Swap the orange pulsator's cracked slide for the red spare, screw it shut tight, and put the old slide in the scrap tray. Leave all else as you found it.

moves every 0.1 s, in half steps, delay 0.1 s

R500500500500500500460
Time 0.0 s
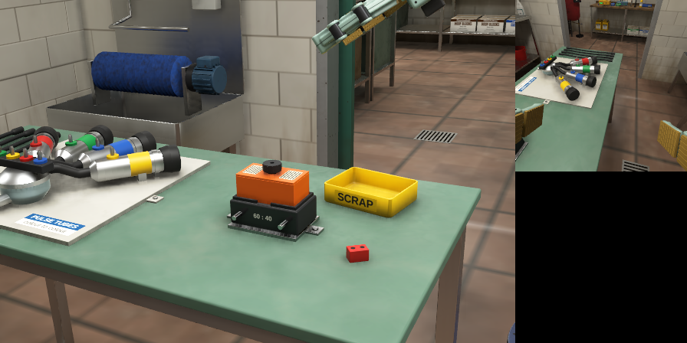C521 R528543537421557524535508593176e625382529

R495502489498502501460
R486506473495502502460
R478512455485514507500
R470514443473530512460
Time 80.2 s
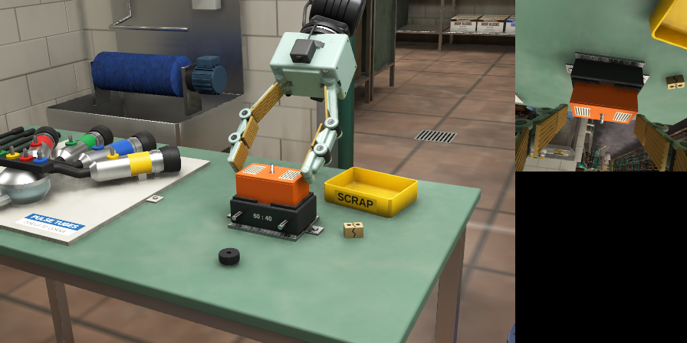C521 R499577473462561431588500452114e579419540

R493432490527484525500
R488448479539476533500
R487468475547470536466
R485488472550468535500
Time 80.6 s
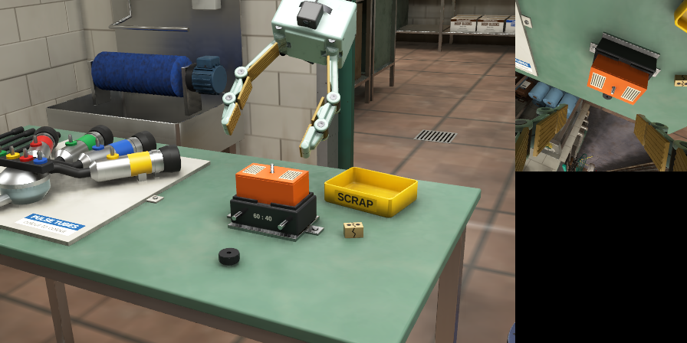C521 R497564470459567439591526468114e591407537

R487496475552466534500
R484500474554466533500
R487502475555466530500
R487506475556466528500
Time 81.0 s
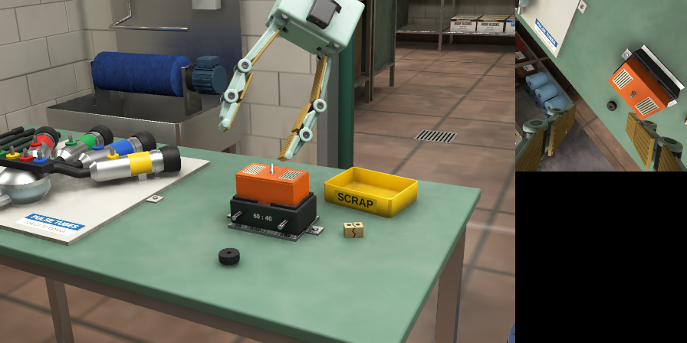C521 R494563464455578457582555513080e599403524

R487508475555466526500
R485510476556464523500
R485512476557464520500
R484506479551468517500
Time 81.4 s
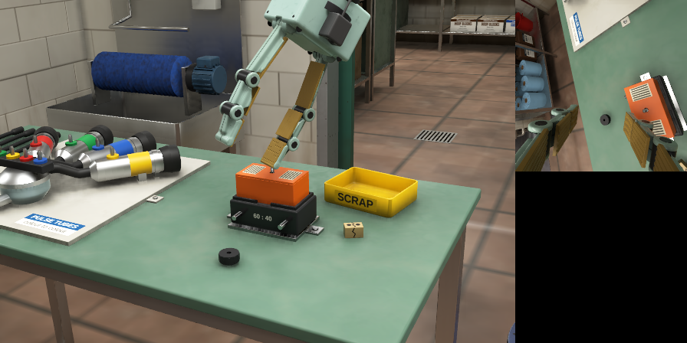C521 R491566459449583476562554556080e602405512

R488506479545474513500
R487506482543476509500
R486512478547478507500
R483514477545484504500
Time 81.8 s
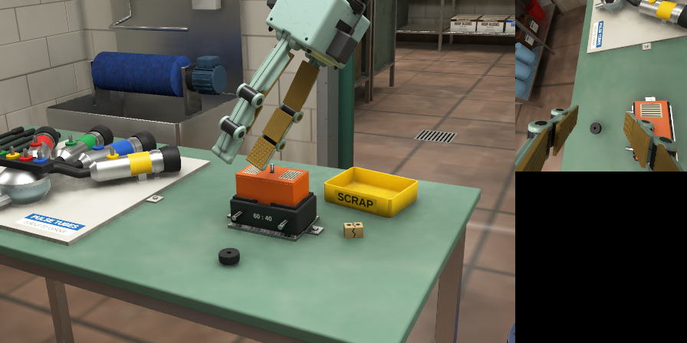C521 R489567456447584491547538580080e603408504

R485514476534498498500
R487516480522512490500
R489516481510520483500
R491516480501524478500
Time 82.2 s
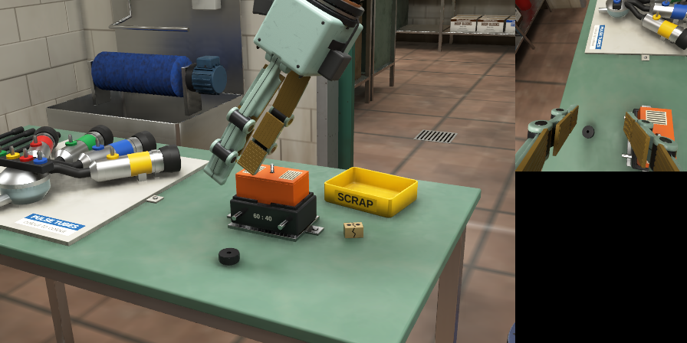C521 R486570451451587510548517586080e601416493

R492518482492522473500
R492518482486518469500
R488520483480514465500
R488524477477508462500
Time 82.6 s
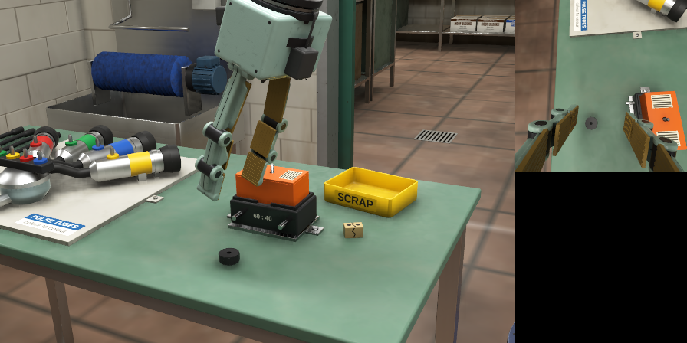C521 R485573447473596511564509576080e593427490

R486534473479494463500
R486542473486478469500
R488542483494478481500
R492536492499486492500
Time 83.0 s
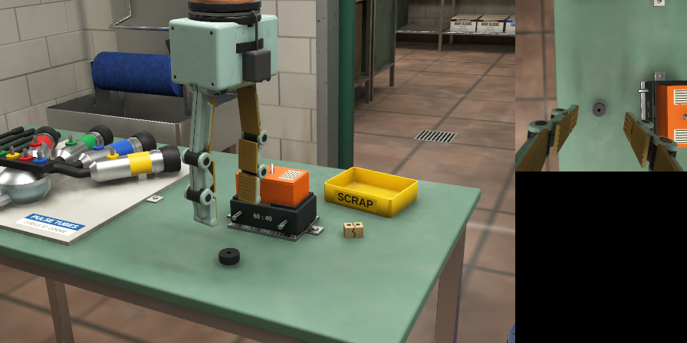C521 R483580441498600501560501580080e580444492

R497520499
R498510501498498501500
hold
hold
